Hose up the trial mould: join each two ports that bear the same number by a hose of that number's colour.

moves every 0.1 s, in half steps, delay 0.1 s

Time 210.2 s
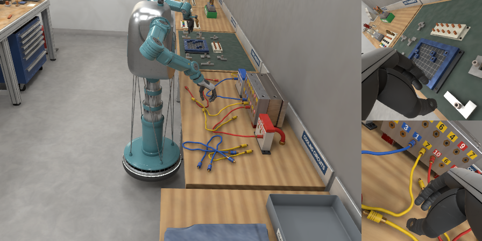C532 R549718657501600508600499501026t515526624i521567625m504568625e471633618 L529688882501600500468500405028t515475624i521432625m504432625e453637887

R499500517500484500500
R499500506500494500500
R500500500
hold
R500504500
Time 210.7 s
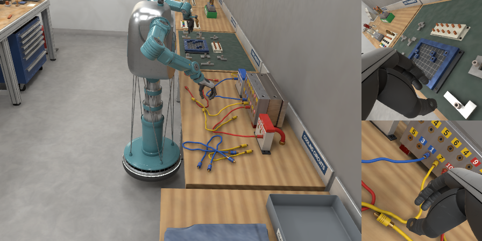C532 R549717661501600508599498512026t515526624i521567625m504568625e472633618 L529688882501600500468500405028t515475624i521432625m504432625e453637887

R495526507502500501500
R488548512504500502500
R488560512
R493560512502500501500
R496558509
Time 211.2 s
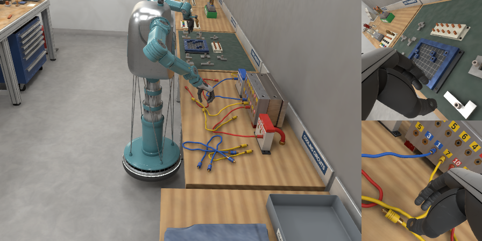C532 R547727663500599510599499512026t515526624i521567625m504568625e478637618 L529688882501600500468500405028t515475624i521432625m504432625e453637887

R499556506
R499550506
R499544506
R495530502
R492516499
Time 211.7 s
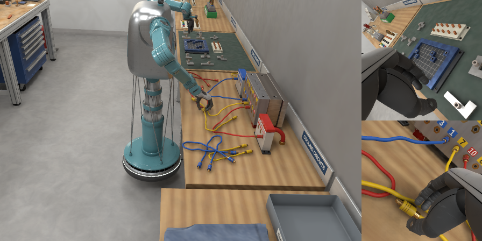C532 R546741665500599510599499512026t515526624i521567625m504568625e487642619 L529688882501600500468500405028t515475624i521432625m504432625e453637887

R492512499
R494516499t500502500i500502500m500498500
R498512499t500504500m500496500
R501506498m500496500
Rt500504500m500496500
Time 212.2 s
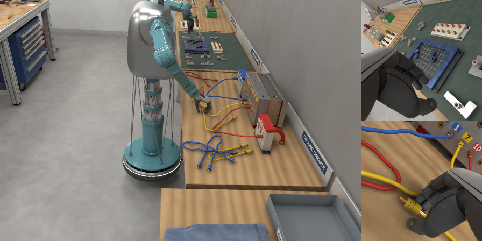C532 R545743665500599510599498512024t516528624i521569625m504566625e488643620 L529688882501600500468500405028t515475624i521432625m504432625e453637887

R498506499t500504500i500502500m500496500
R498508499
R498510499t500504500m500496501
Rt500504500i500502501m500496501
hold
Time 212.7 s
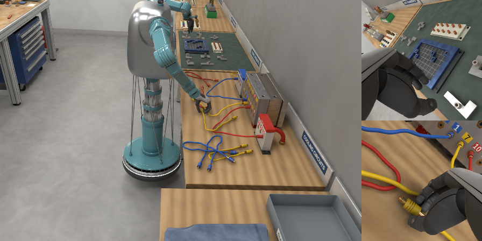C532 R545743665501599510599498512020t515531625i521571625m504562625e488643620 L529688882501600500468500405028t515475624i521432625m504432625e453637887

R498512499502500501500t500505499m500496500
R496512498t500506500m500501500
Rt500502499i500498499m499500500
Rt501516494i499488497m500495498
Rt503530487i499479494m500489496
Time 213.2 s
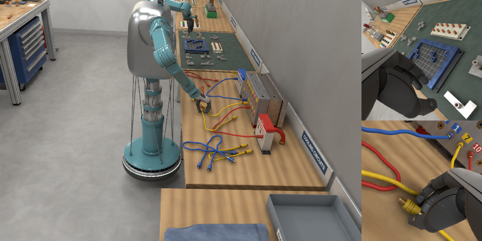C532 R545743665501599511599498513017t515533625i521571625m504561625e488643620 L529688882501600500468500405028t515475624i521432625m504432625e453637887

Rt505538480i499475491m501485494
hold
R502506501499504502500
R512500507501510503500
R524494515502518501500
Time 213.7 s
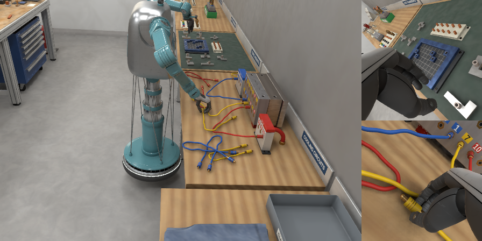C532 R546744665501600510599498511009t516537623i521564624m505559624e489644620 L529688882501600500468500405028t515475624i521432625m504432625e453637887

R532490521502522501500
R533486523500524500500
R532488523500522500500e539508511
R532490521500522500500
R535496520500522500500
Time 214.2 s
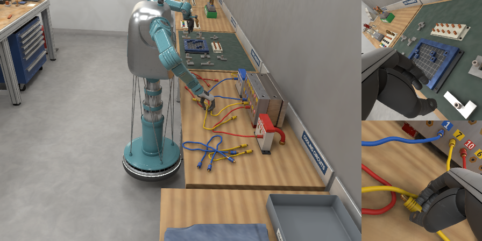C532 R554741670502599510600499491009t516538623i521564624m505560625e498646622 L529688882501600500468500405028t515475624i521432625m504432625e453638887

R532502521500522500500
R529510519500522500500
R525514518500518500500t504534482m500486494
Rt502520491i500489496m500495497
R505506504500502500500t499495499i500504500m500509500
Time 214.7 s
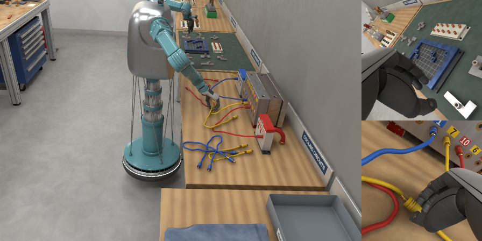C532 R561742674504599510596499473009t516537624i520564624m504559624e506651626 L529688882501600500468500405028t515475624i521432625m504432625e453637887

Rt499481501i501512502m500517501
Rt499479501i501513502m500517502
Rt499482501i501514502m500519502
Rt500493500i501512501m499516502
Rt500499500i501510501m499514502
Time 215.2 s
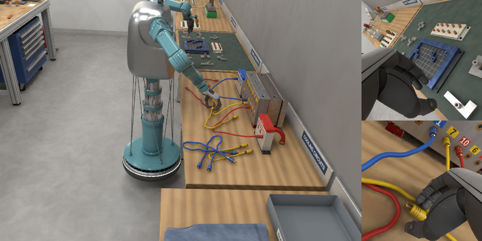C532 R561742675505599510596498473042t515516624i521574625m505573624e507651626 L529688882501600500468500405028t515475624i521432625m504432625e453637887

Ri501508501m499511502
Rt500501500m499510501
R502500496t500497500i502508500m499513501
R502484496t500495500i502509500m499514501
R502464495m499512500
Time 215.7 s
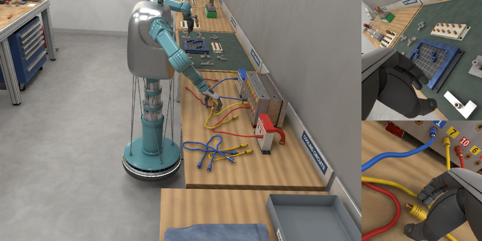C532 R561742675504599510596498473053t515515624i522584626m504583625e506650626 L529688882501600500468500405028t515475624i521432625m504432625e453638887

R500450491i499498500
R494450484i499494500m500498500
R494460480m500492500
R495472481m501491500
R497486488m501493500
